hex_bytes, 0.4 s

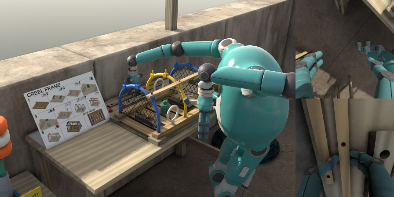R -101 944 1982, -1 100 1, 72 1 -70, 26, tips 0 -23 145, 12 21 146, -12 21 146. L 221 690 1138, 0 100 -1, 16 1 99, 110, tips 0 65 145, 12 -63 146, -12 -63 147. Base. Camera 955, 0 44 90, 100 0 0

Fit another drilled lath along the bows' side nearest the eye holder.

800800800800800800F328008F07968007497C480074A7C4800800800800800800205800800800800800800800800800800800800
